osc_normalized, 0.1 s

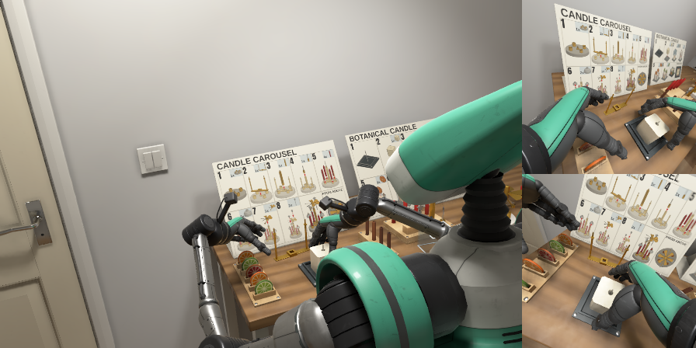R 552 37 923, -1 34 -94, 100 0 -2, 95, tips 15 -8 124, 21 101 126, 4 102 126, -12 102 122, -28 101 104. L 599 185 977, -14 -76 -64, -98 19 0, 96, tips 15 12 123, 21 -106 124, 4 -106 125, -13 -107 122, -28 -104 102. Base. Camera -393 475 1561, 89 -27 -35, -32 -94 -9

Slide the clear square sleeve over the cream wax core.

[-0.003, -0.026, 0.097, 0.000, 0.000, 0.000, -0.98, 0.000, 0.000, 0.000, 0.000, 0.000, 0.000, 0.000, 0.000, 0.000, 0.000, 0.000, 0.000, 0.000, 0.000, 0.000, 0.000, 0.000, 0.000, 0.000, 0.000, 0.000, -1.00, 0.000, 0.000, 0.000, 0.000, 0.000, 0.000, 0.000, 0.000, 0.000, 0.000, 0.000, 0.000, 0.000, 0.000, 0.000, 0.000, 0.000, 0.000]
